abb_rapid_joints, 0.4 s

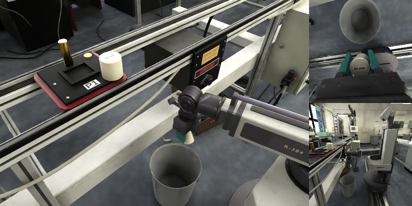R joints -17 5 5 0 -90 17, 441 121 523, 0 0 -100, 0 -100 0, 39. Torso joints 236. Camera 114 583 1206, 54 -49 -69, -68 -74 0
MoveAbsJ [-17.2,4.9,5.0,0.1,-90.3,17.2], vmax, fine, tool0;
g_MoveTo 39.3;
Set_torso [235.9];

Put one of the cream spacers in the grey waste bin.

g_MoveTo 0.0;
Set_torso [187.6];
